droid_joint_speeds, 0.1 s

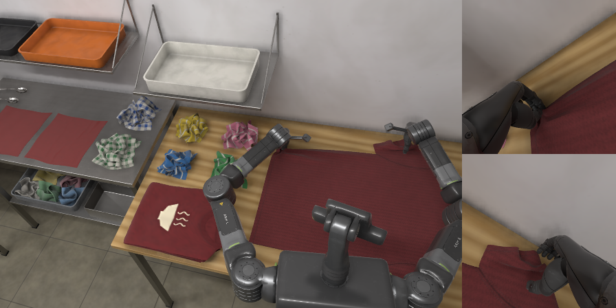R joints 97 36 -67 63 -128 71 -142, 749 -316 51, 4 -1 -100, 97 -23 4, 62, tips 15 8 125, 21 86 126, 4 86 126, -13 86 122, -27 86 110. L joints 98 28 -78 70 56 -69 45, 726 161 16, 0 0 -100, -100 -1 0, 0, tips 12 -49 120, 21 -55 126, 4 -58 126, -12 -49 122, -28 -51 109. Torso joints 129. Base. Camera -319 108 1293, 61 16 -78, 14 -99 -10

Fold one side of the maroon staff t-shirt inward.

[0.00, 0.00, 0.00, 0.00, 0.00, 0.00, 0.00, 0.33, 0.000, 0.000, 0.000, 0.000, 0.000, 0.000, 0.000, 0.000, 0.000, 0.000, 0.000, 0.000, -0.001, 0.012, 0.000, 0.00, 0.00, 0.00, 0.00, 0.00, 0.00, 0.00, 1.00, 0.000, 0.000, 0.000, 0.000, 0.000, 0.000, 0.000, 0.000, 0.000, 0.000, 0.000, 0.000, 0.000, 0.000, 0.000, 0.000, 0.000, 0.000, 0.00]
